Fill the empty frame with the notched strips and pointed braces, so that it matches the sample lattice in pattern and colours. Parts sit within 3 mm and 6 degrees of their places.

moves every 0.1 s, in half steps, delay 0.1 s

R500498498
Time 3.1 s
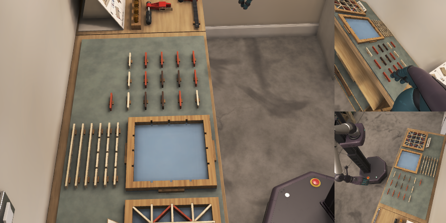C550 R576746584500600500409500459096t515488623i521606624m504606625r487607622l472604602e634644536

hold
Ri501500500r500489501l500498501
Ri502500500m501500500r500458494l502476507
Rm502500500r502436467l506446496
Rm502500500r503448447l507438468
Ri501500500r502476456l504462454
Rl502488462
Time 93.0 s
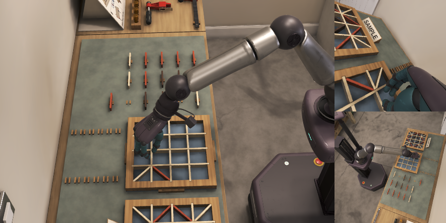C550 R478794463498600498416497446012t515533624i524560625m507560625r490540565l478540557e581717508

R434498618500530502500l500500502
R432498617502530502500l500500502
R432498617502532500500
R435498616500532500500
R435498616500532500500
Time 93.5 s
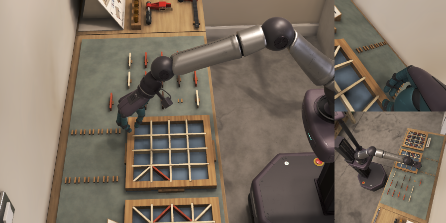C550 R463794489497600499406497467012t515533624i524560625m507560625r490540566l478539559e575724512

R435500616500530502500
R435500616502530502500
R438500608500530500500
R444502601500528500500
R454504581500522500500
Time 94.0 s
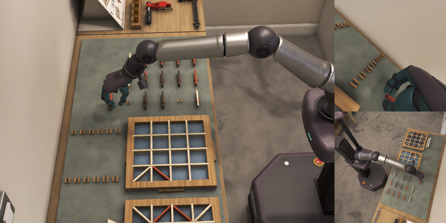C550 R448795514497600499401497490012t515533624i524560625m507560625r490540566l478539559e565737517

R465506563502516502500
R481504537502510502500
hold
hold
hold
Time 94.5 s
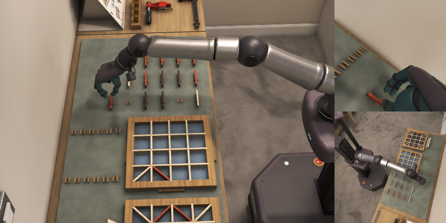C550 R443796522496600500400496497012t515533624i524560625m507560625r490540566l478539559e561745519

hold
hold
hold
R502498498
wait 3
R504512501
R506526501
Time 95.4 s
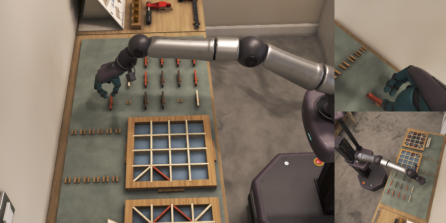C550 R443796522496600500400496497012t515533624i524560625m507560625r490540566l478539559e561745519

R506538501
R504538501
R502532500
R502524500t500504500i500495500m500496500
R502512500
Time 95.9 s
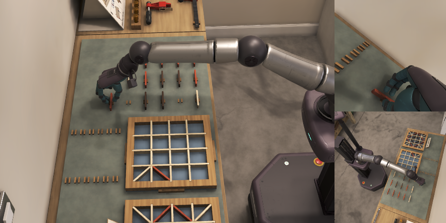C550 R444804522496600500400496497011t515534624i524560625m507560625r490540566l478539559e561745519

R504506501i500495500m500496500
Rt500503500i499495500m499496500
Rt500499500i499498500m500496500
Ri499500499m500498500
Rt500506498i499496498m500499499
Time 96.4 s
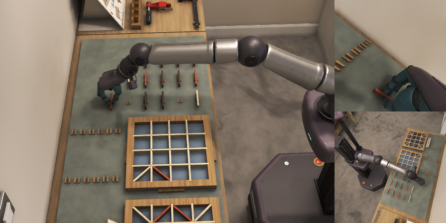C550 R444805522496600500400496497005t515535624i524555626m507555625r490540566l478539559e561745519

R502492500t501514496i499494498m499497498r500500497l501500498
R502484500t502518494i499492498m499494497
R502472500i498492497m499493496r500500497l501500497
R504464499i498491497m499492496r500500497
R513458486500504500500l500500498
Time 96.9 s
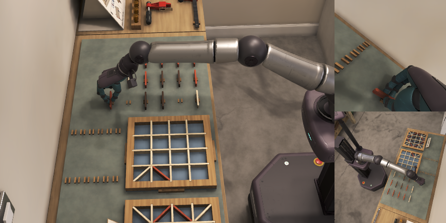C550 R444801522496600500400496497001t515538624i523554626m506555625r490540562l479540556e562745519

R527456468500510498500r500500497l500500498
R545464446502516498500r500500497l500500498
R561478428502522498500
R572490412504526499500t501515494i498491496r500501497l500501498
R580494405504528499500e561432396
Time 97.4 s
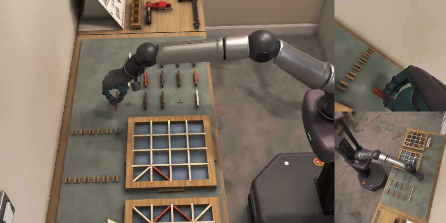C550 R453795509497600502401497510001t515538624i524554626m505555625r491540559l479540553e570730507

R582496402504530499500
R582496402504530499500r499501499l500501499
R583498400504530499500
R583498400504530499500
R581498400504530499500r500501499l500501499
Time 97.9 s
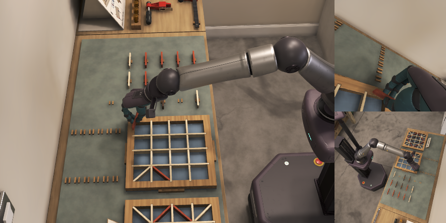C550 R471795487499600505405497532001t514538624i524554625m505555625r490542557l478541552e584720484

R580498402504530499500
R580498402505530497500
R580498402503530496500
R582498402503530496500
R580500402504530499500
